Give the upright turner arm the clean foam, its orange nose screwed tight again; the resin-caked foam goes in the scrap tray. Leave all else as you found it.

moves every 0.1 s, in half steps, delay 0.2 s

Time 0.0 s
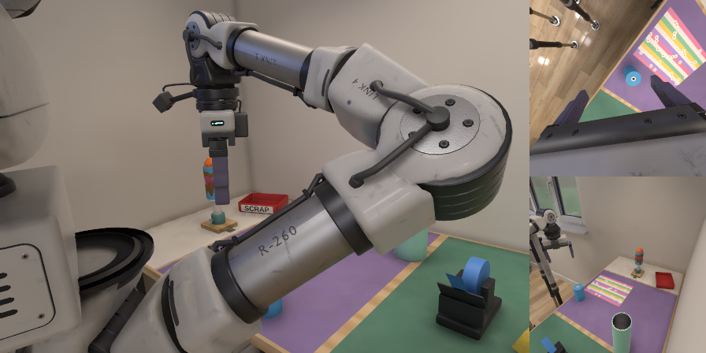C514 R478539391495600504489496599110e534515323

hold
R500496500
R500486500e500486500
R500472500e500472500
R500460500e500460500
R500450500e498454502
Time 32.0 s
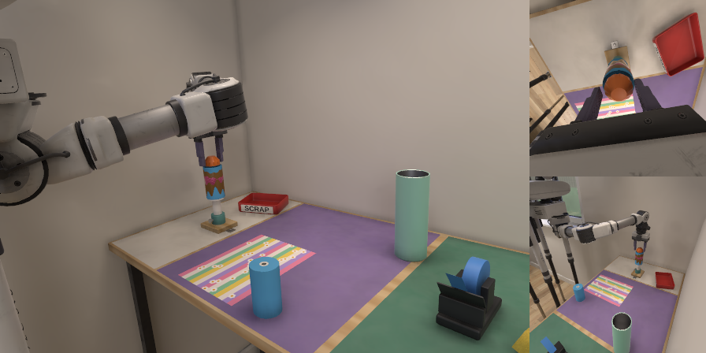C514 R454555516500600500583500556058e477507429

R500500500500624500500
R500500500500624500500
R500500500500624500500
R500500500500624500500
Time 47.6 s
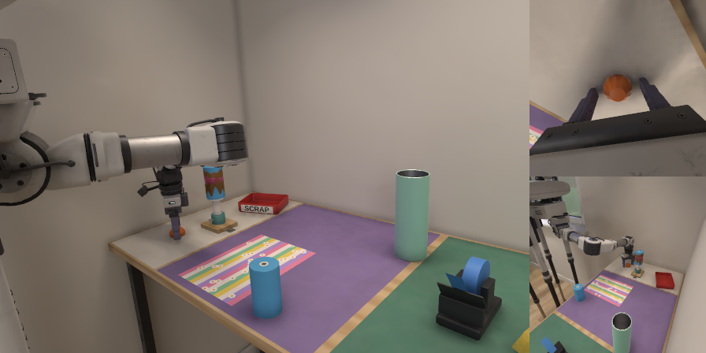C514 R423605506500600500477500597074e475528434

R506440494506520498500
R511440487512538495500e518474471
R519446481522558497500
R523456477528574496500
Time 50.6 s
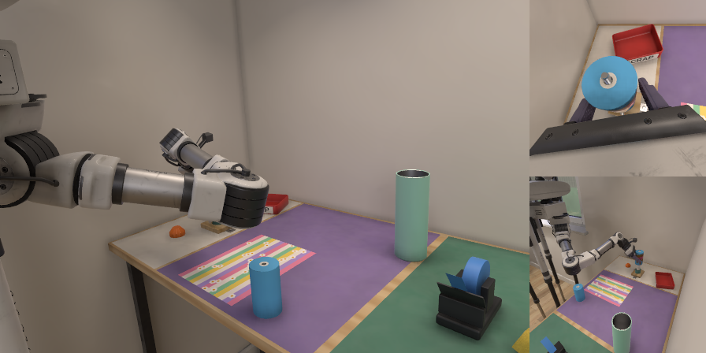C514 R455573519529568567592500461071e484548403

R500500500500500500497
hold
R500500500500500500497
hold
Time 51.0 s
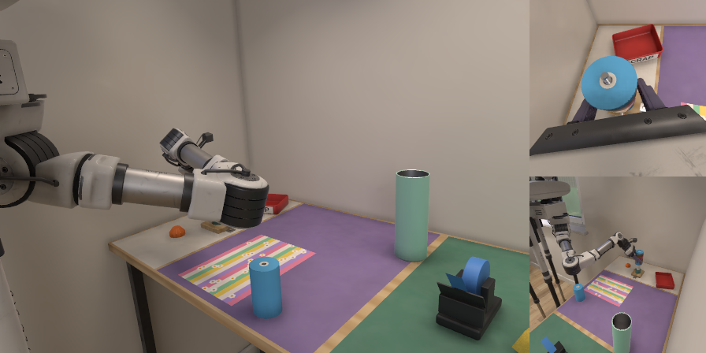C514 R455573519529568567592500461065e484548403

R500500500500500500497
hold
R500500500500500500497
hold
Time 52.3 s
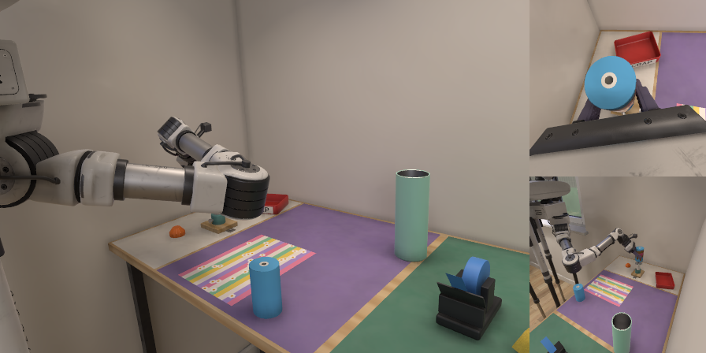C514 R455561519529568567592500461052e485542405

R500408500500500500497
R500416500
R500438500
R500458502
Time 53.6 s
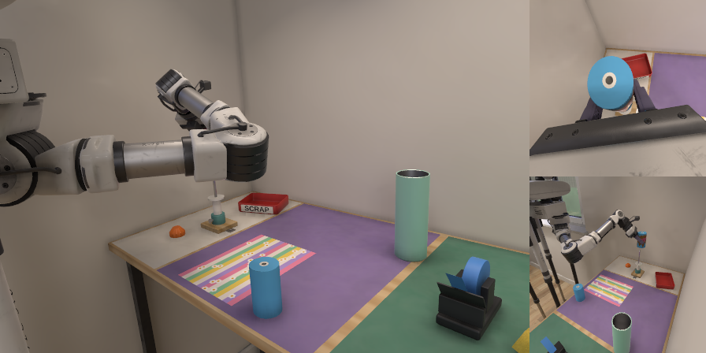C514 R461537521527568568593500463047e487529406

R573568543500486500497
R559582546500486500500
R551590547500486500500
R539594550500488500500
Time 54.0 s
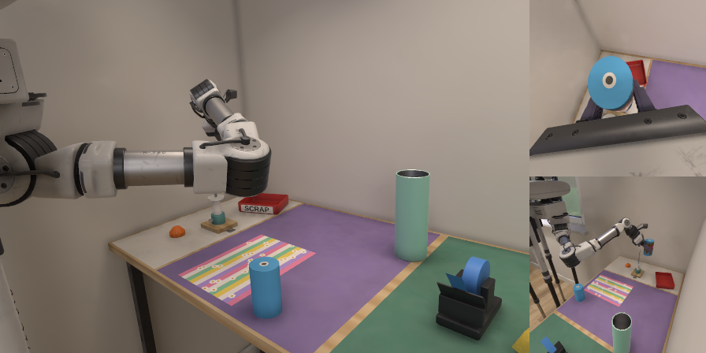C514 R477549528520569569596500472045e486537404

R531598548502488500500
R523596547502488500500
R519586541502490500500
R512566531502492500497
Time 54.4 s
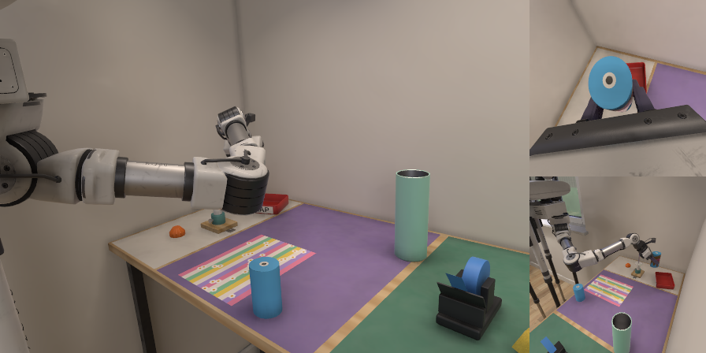C514 R485568538514569571598500480045e483546408

R507546522
R503522512
hold
R502500500500500498500
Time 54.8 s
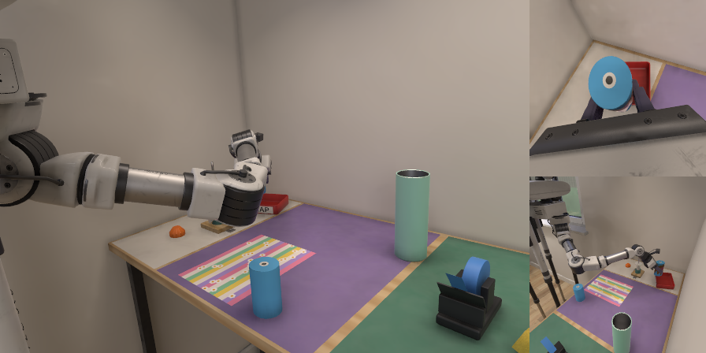C514 R487580544511568572599501485044e481550412

hold
hold
hold
R499504520
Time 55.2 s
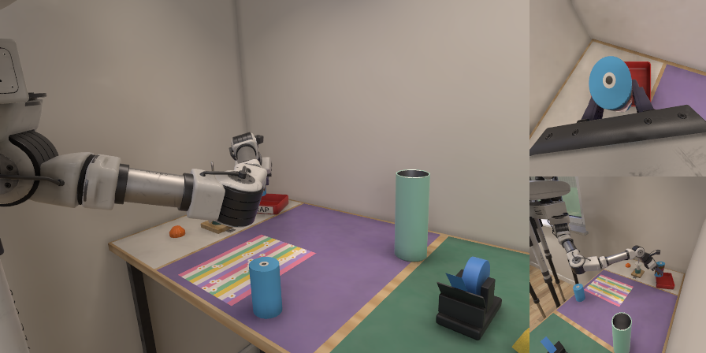C514 R488581544511568572599500485043e481550412

R501512542
R502528556
R503542554
R503554540
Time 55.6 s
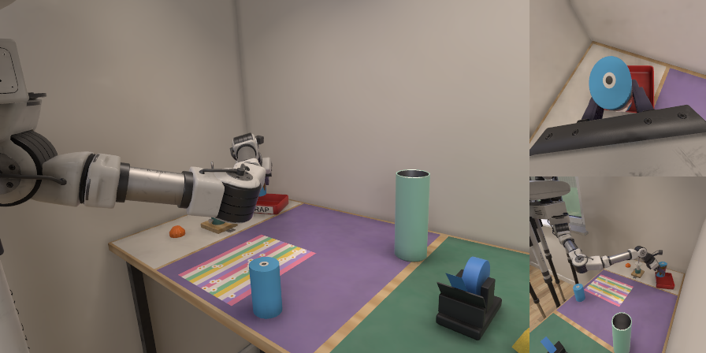C514 R488583551511569572599500485043e479550418

R501560522
R500550506
R500534500
R500516500
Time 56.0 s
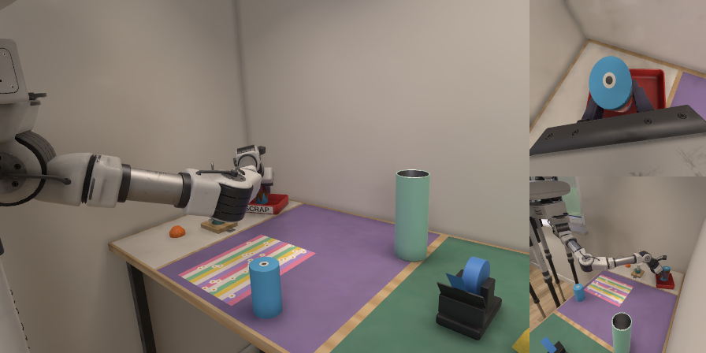C514 R488595557511569572599500485043e475554424

hold
hold
hold
R500500500500500500537
hold
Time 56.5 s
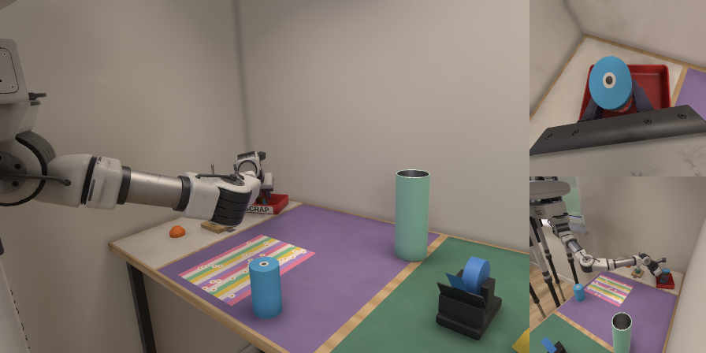C514 R488597557511568572599500485043e474555424

hold
hold
hold
hold
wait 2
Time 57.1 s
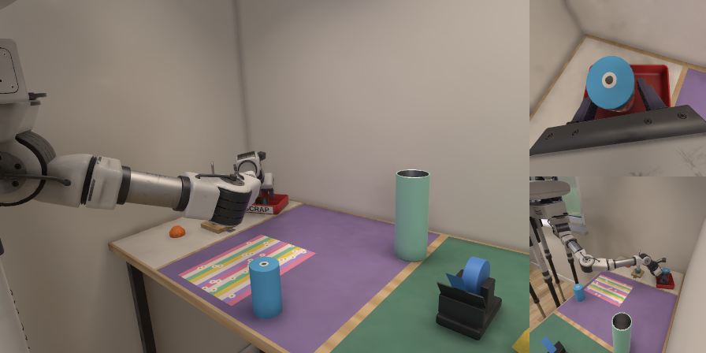C514 R488597557511568572599500485079e474555424

hold
Re492518501
Re480538501
R500500500e472550504
Re470550506
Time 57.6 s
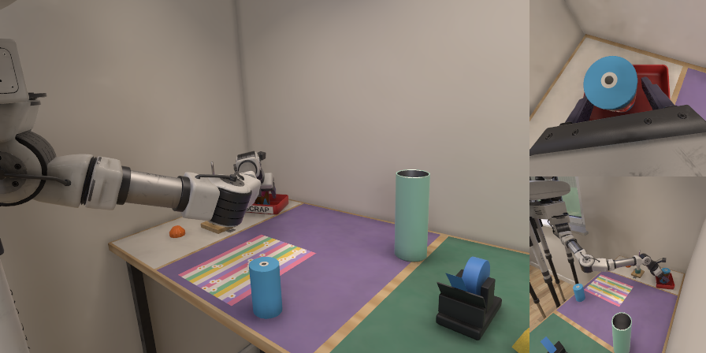C514 R488597557511568572599500485080e473558424

R502498500e468548508
Re469542510
R500482496
R499462488
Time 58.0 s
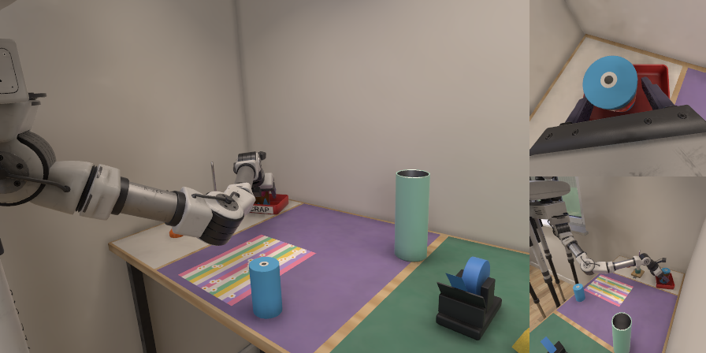C514 R488596557511569572599500485080e466568426

R499436478e513492485
R500428468
R502434444
R507444415498502502500
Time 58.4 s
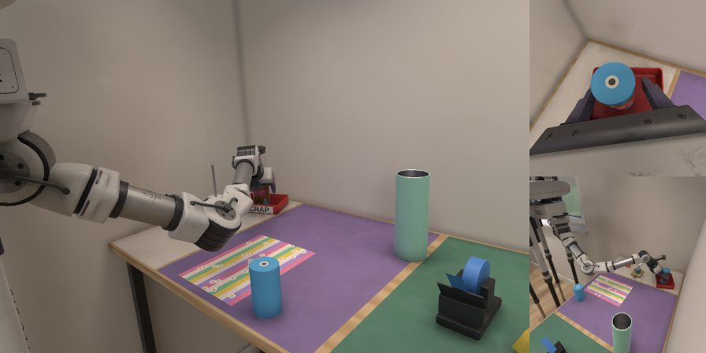C514 R488588553511568572599500485080e468567423

R509460393498504502500
R513472385498504500500
R512484381496504500500
R514488381
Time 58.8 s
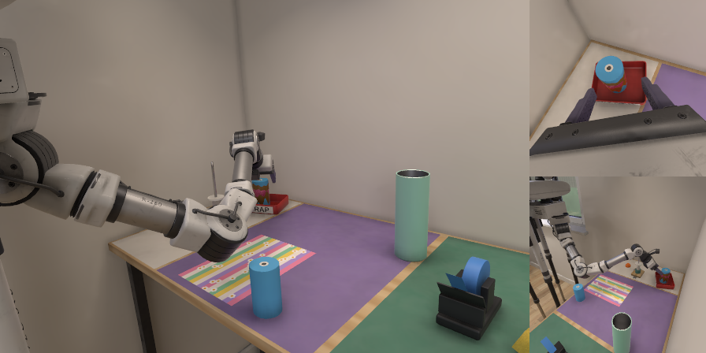C514 R489577536512569572599500483080e472571408

R512490381496502502500
R514490381496504502500
R514490379496504502500
R514492379
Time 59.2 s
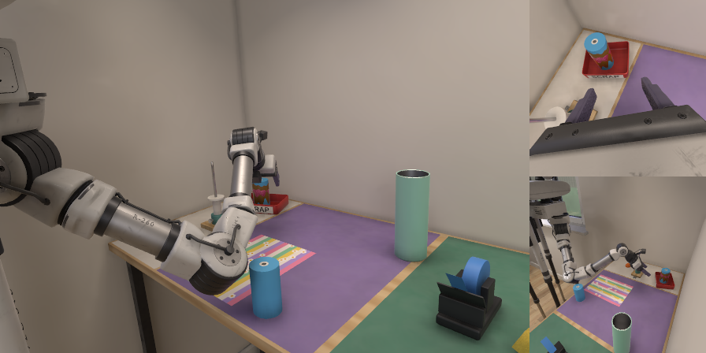C514 R492574511514570570598500481080e470577390

R512492381496504502500
R512492381
R512492381496504500500
R512492379e460524432
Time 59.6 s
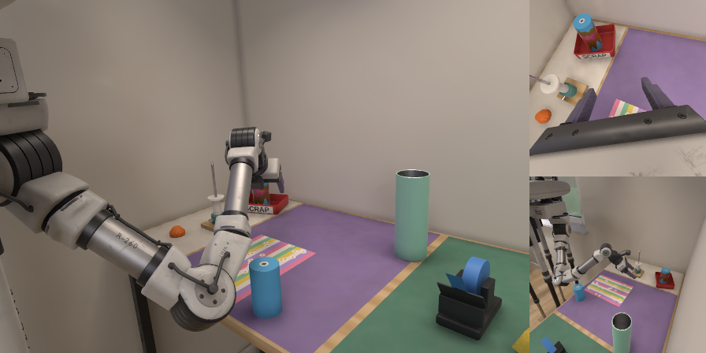C514 R494572487515571568597500478080e465583374

R510496379496504500500e454526437
R508500379496504502500
R504502379496504502500
R498504380
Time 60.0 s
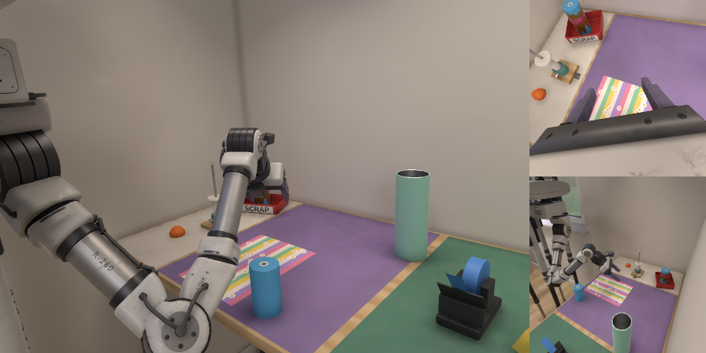C514 R496570462517572567597500475080e455588360

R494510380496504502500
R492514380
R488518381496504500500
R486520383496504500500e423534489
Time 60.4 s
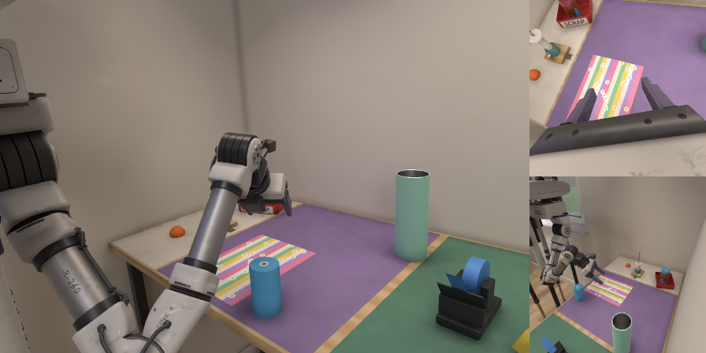C514 R496571438519574565596500472080e442593350

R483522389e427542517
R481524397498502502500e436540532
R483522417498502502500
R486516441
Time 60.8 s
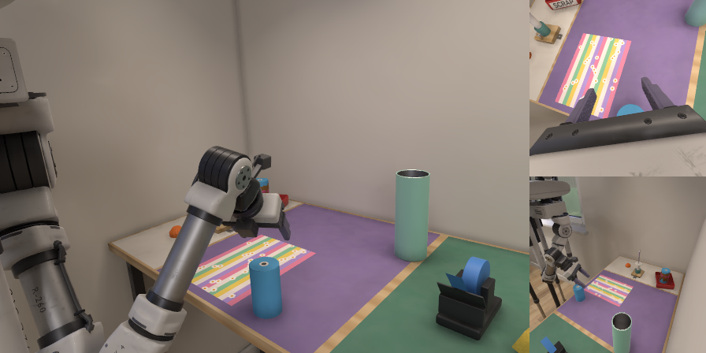C514 R493575414520574564595500470080e427601352

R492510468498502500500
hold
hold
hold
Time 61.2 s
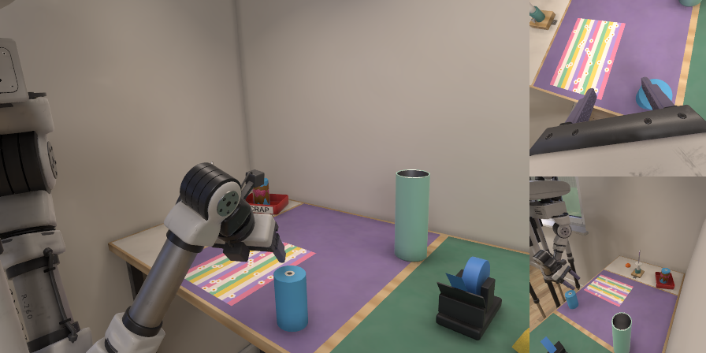C514 R490578404521575563595500468080e422604354

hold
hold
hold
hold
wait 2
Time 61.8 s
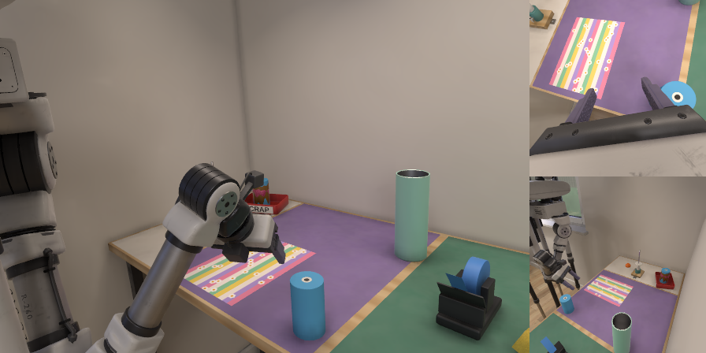C514 R490578404521575563595500469080e422603354

hold
R521492481498518502492e512496497
R542486461494538502500e517490489
R564488442496558502500
R576502433500570500500
R574534439502566498500
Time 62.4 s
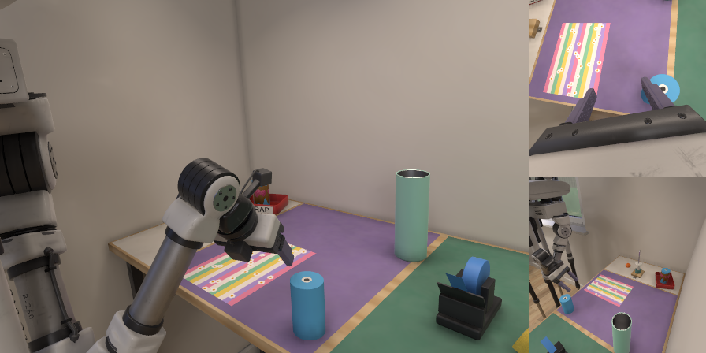C514 R498576397533577554585500448080e424602352

R561564458504552496500
R543588483502530496500
R528594502
R519580513
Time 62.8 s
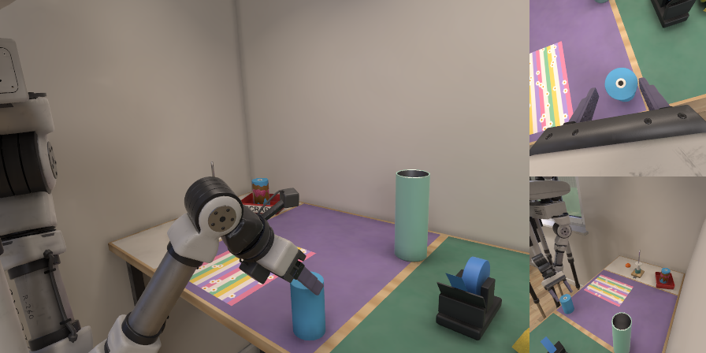C514 R510587388552575540561500421072e417608363

R513558511
R506530506
hold
hold
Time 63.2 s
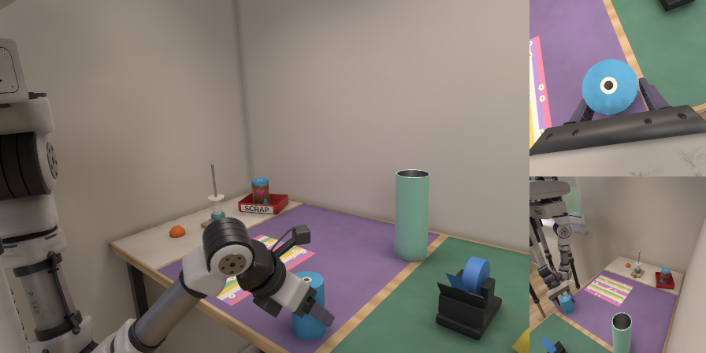C514 R513599390552575540561500420072e411611374

hold
R500500500500500500476
hold
hold
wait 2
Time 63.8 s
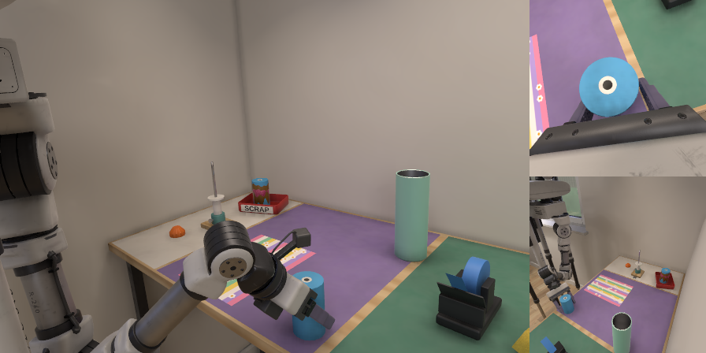C514 R513599390552575539560500420058e411611374

hold
hold
hold
hold
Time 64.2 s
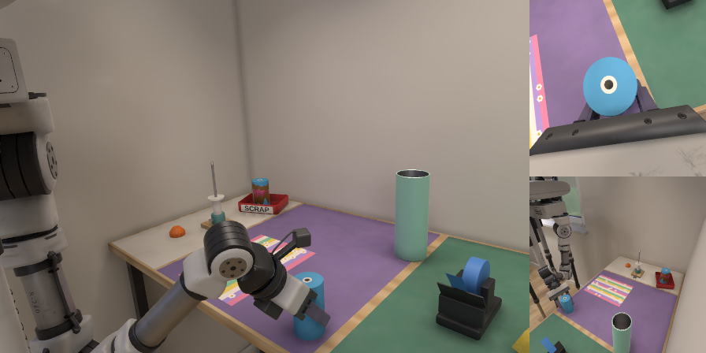C514 R513599390552575539560500420050e411611374

R498476502
R497450508
R488426527500496500500e540480433
R475414550500494500500e550472431
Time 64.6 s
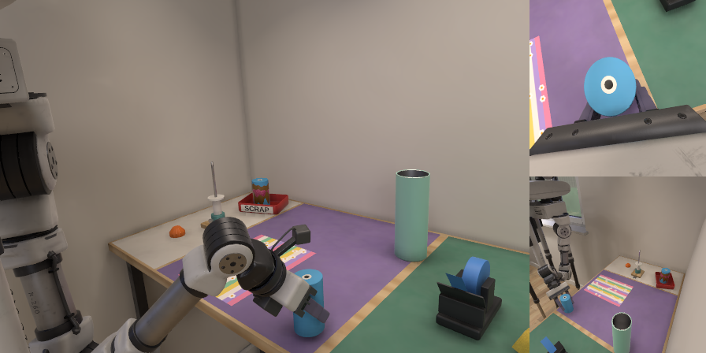C514 R513595391553575539560500420049e414610370

R466410568500490502500
R463412581500490502500e571452425
R459416585500488500500e581438419
R458420587500488500500e591422420
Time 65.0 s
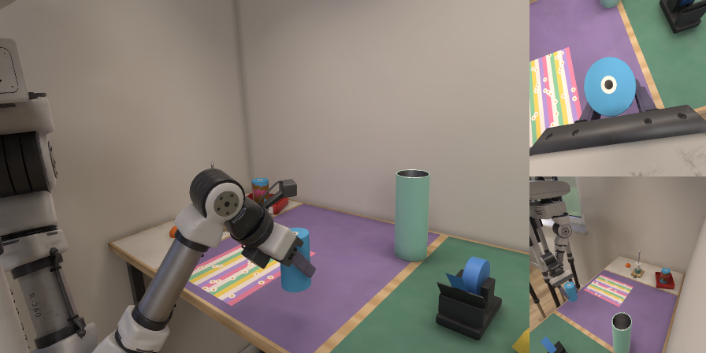C514 R507577403550576542565500424049e426603356

R456426591500488502500e603402421
R456432595500488502500e610376427
R454440599500488502500e609370451
R453446603500486500500e607376487
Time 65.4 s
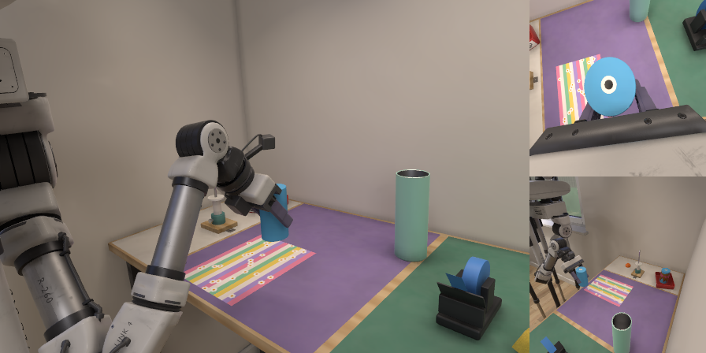C514 R498561421546577545570499429049e446583339

R451452607502486500500e602394524
R451456609502486500500
R451462609502486502500
R449468612502486502500
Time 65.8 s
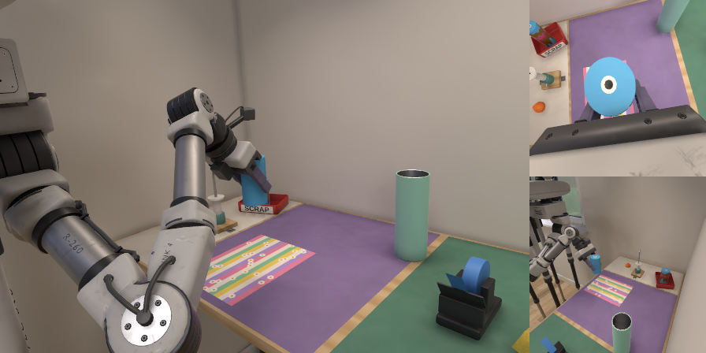C514 R489551443542577548576499435049e468561342

R449474614502486500500
R449476614502486500500
R449478614500486500500
R451482613502488500500
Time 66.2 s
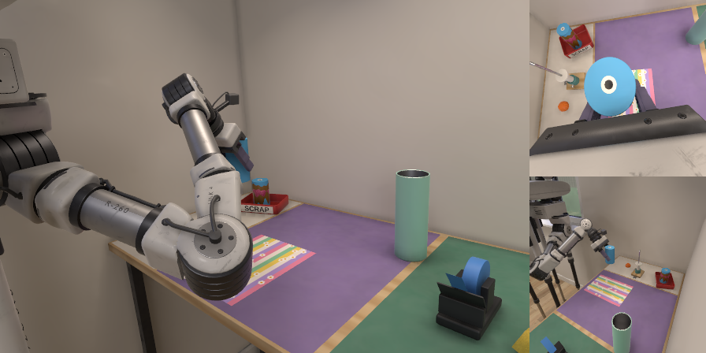C514 R478545466536577552582500443049e482550364

R449484614502488498500
R449486614502486498500
R449484614502486500500
R449486614502486500500
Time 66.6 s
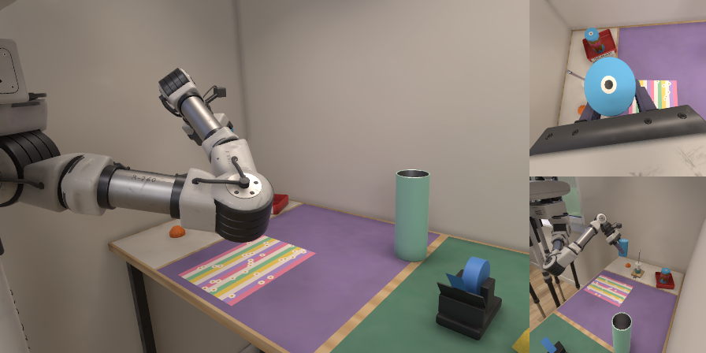C514 R468542490532577556587500450049e487542388

R451486609502488500500
R456488601504488498500
R467488578504490498500
R477492554
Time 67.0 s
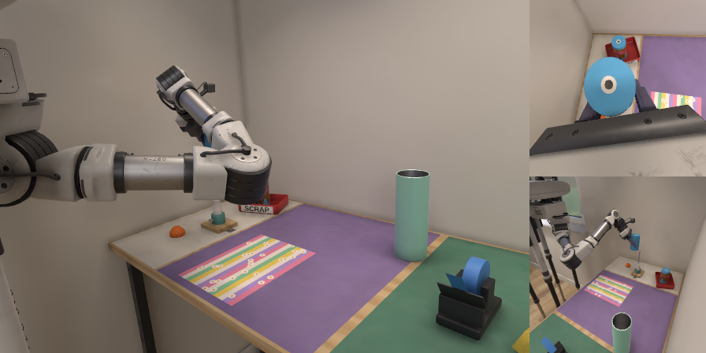C514 R458539512527576559591500458049e485535409

R490496527
hold
hold
hold
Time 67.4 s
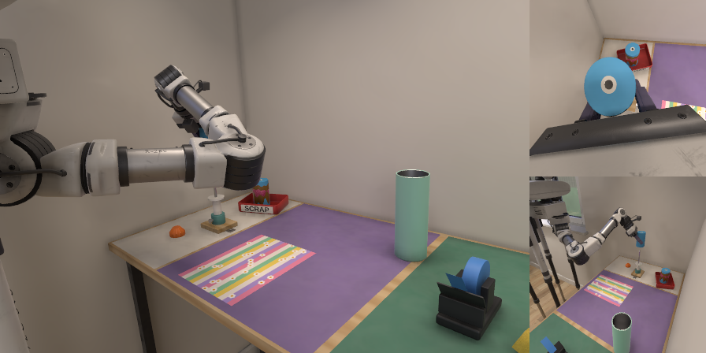C514 R455538519526575560592500460049e484533415

R500500498500498500500
hold
R500504500
R500510500
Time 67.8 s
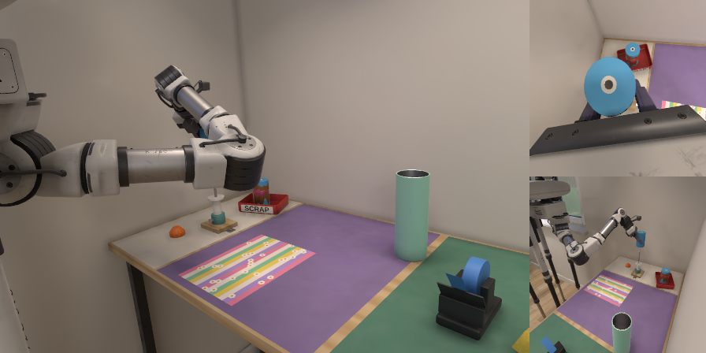C514 R455538519526575560592500461049e484533415

R500512500
R500512500
R500512500
R500512500
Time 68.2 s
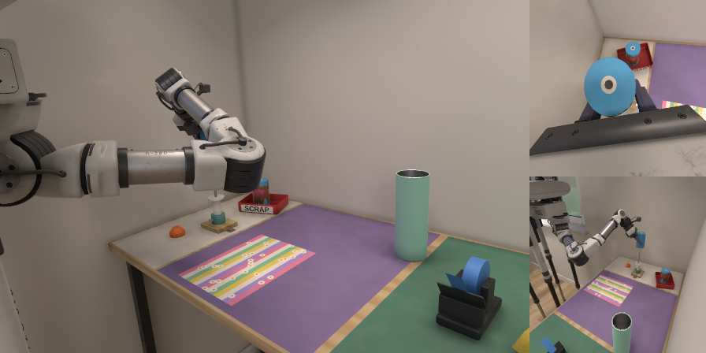C514 R455540519526575561592500461049e484535414

R500512500
R500512500
R502512500
R502512500
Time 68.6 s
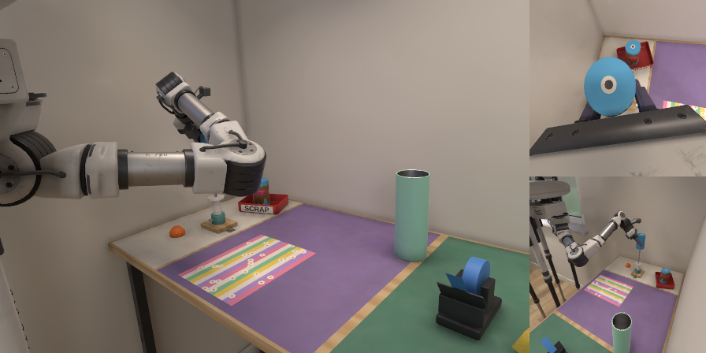C514 R455543519526575561592500461049e484536414

R500512500
R500512500
R500512500
R500512500
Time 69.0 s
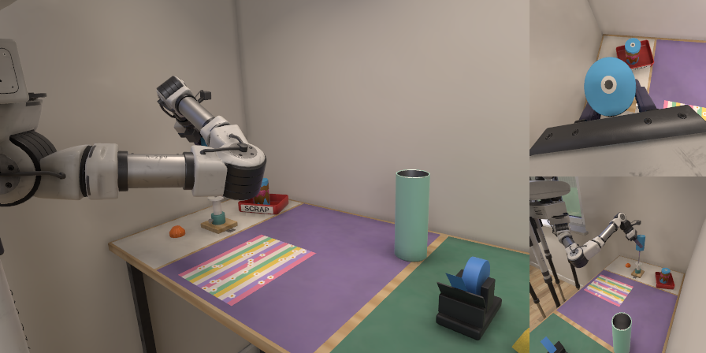C514 R455545519526575560592500461049e484538413

R498512500
R500514498
R500514500
R502512500
